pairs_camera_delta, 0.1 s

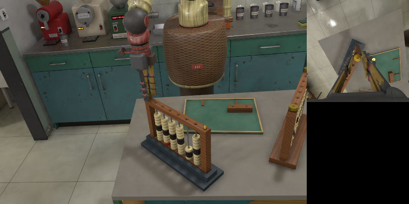R -19 -34 1032, 13 82 55, 38 -56 74, 30. Base. Camera 781, -12 -83 -54

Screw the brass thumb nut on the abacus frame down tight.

position x=+0 y=+1 z=+0 rotation rx=-4.0 ry=-23.1 rz=-15.2 | base forward=+0 left=+0 turn_left=+0.0
